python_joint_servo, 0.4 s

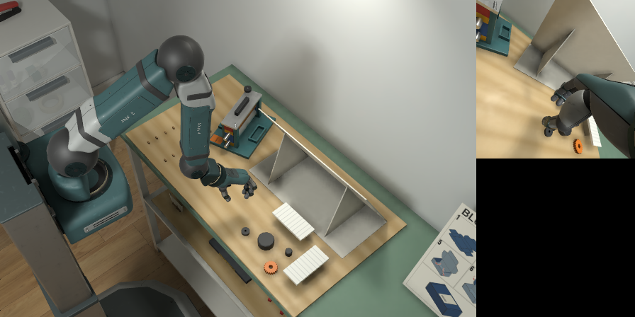R joints 17 47 139 -44 -4, 431 -102 116, -1 -5 -100, 97 -24 0, 37, tips 15 21 125, 21 73 125, 4 73 126. Torso joints 855. Base. Camera -62 -895 1467, 33 52 -78, 83 -56 -2
arm.servo_j([0.301, 0.825, 2.431, -0.765, -0.077])
arm.gripper.move(0.037)
arm.move_thumb(0.015, 0.021, 0.125)
arm.move_index(0.021, 0.073, 0.125)
arm.move_middle(0.004, 0.073, 0.126)
torso.move(0.855)
base.move(0.000, 0.000, 0.000)

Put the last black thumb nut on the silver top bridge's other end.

arm.servo_j([0.448, 0.995, 2.331, -0.841, -0.152])
arm.move_index(0.021, 0.072, 0.125)
